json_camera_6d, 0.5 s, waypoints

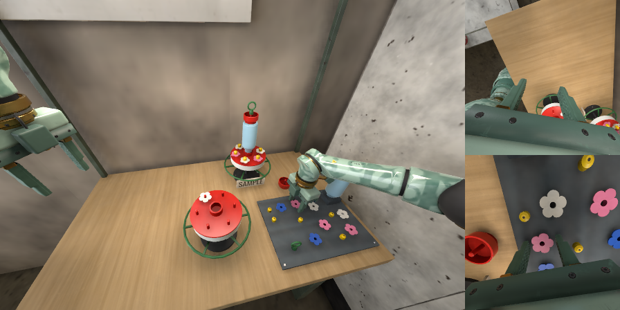R 251 191 612, 0 79 61, 31 58 -75, 48. L -339 42 311, 0 78 62, 31 -59 74, 60. Base. Head 0 38. Camera 541, 0 -79 -61
{"right": {"position": [0.251, 0.191, 0.612], "rotation": [0.950, -0.192, 0.245, 0.312, 0.579, -0.754], "gripper": 0.048}, "left": {"position": [-0.339, 0.042, 0.311], "rotation": [-0.949, -0.196, 0.247, 0.315, -0.592, 0.741], "gripper": 0.060}, "base": [0.000, 0.000, 0.000], "head": [0.000, 0.661]}

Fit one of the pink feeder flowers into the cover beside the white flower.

{"right": {"position": [0.251, 0.191, 0.612], "rotation": [0.950, -0.193, 0.246, 0.312, 0.579, -0.753], "gripper": 0.000}, "left": {"position": [-0.339, 0.043, 0.311], "rotation": [-0.949, -0.196, 0.247, 0.315, -0.592, 0.741], "gripper": 0.060}, "base": [0.000, 0.000, 0.000], "head": [-0.003, 0.661]}
